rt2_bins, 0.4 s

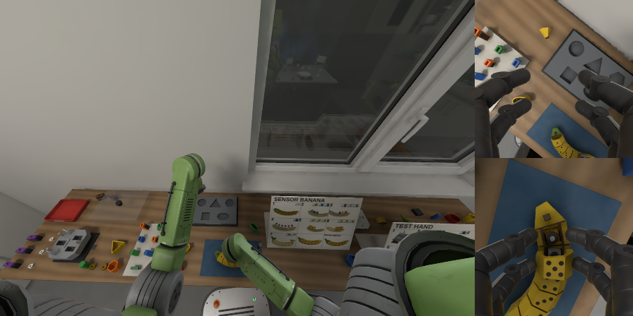R 278 -67 57, 5 -20 -98, -97 -24 0, 27, tips 18 -23 145, 18 20 145, -18 27 146, -18 -27 146. L 494 164 323, 26 23 -94, 50 -86 -7, 48, tips 19 32 147, 18 -32 146, -18 -32 147, -18 32 146. Base. Camera 112 -8 923, 68 -7 -73, -10 -100 0

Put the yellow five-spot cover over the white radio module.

0 128 128 117 128 128 128 193 128 126 128 128 131 128 128 130 128 128 125 128 128 128 128 128 128 128 159 128 128 128 128 128 128 128 128 128 128 128 128 128 128 128
